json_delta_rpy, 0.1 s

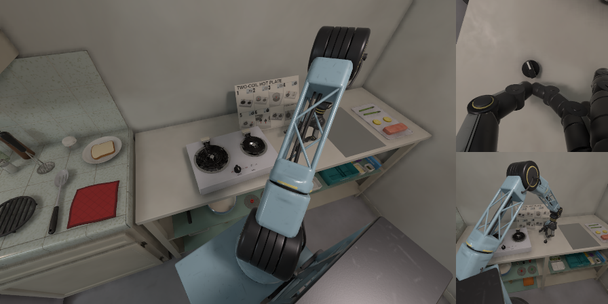R 392 -613 73, -2 19 -98, 99 11 0, 0, tips 0 -10 175, 30 101 175, 0 7 177, -30 95 176. Camera 5 160 841, 54 -36 -76, -55 -83 0

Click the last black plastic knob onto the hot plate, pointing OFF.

{"arm": {"thumb": {"thumb_x": 0.0, "thumb_y": -7.1, "thumb_z": 2.0}, "middle": {"middle_x": 0.0, "middle_y": 9.1, "middle_z": 5.1}, "ring": {"ring_x": 0.0, "ring_y": -3.0, "ring_z": 0.2}}}
